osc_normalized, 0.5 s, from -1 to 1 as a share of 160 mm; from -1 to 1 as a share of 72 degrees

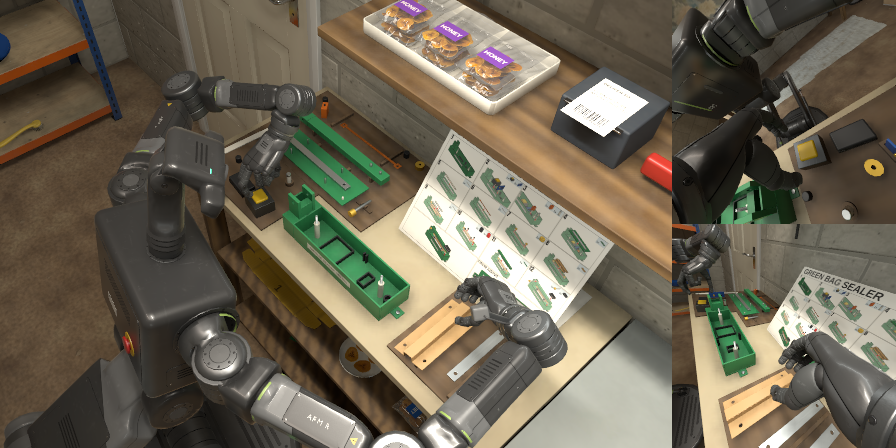R 523 -302 949, -28 44 -86, 64 75 17, 35, tips 15 22 124, 21 72 125, 4 72 125, -12 73 122, -28 74 109. L 354 232 905, 0 0 -100, 98 20 0, 68, tips 15 -5 125, 24 -88 126, 6 -89 125, -10 -40 66, -21 -39 60. Base. Camera -15 -746 2000, 32 55 -77, 86 -51 0

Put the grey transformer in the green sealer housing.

[0.000, 0.000, 0.000, 0.000, 0.000, 0.000, 0.27, 0.000, 0.000, 0.000, 0.000, 0.000, 0.000, 0.000, 0.000, 0.000, 0.000, 0.000, 0.000, 0.000, 0.000, 0.000, -0.036, 0.055, -0.180, -0.001, 0.000, -0.109, -0.42, 0.000, 0.000, 0.000, 0.000, 0.000, 0.000, 0.000, 0.000, 0.000, 0.000, 0.000, 0.000, 0.000, 0.000, 0.000, 0.000, 0.000, 0.000]
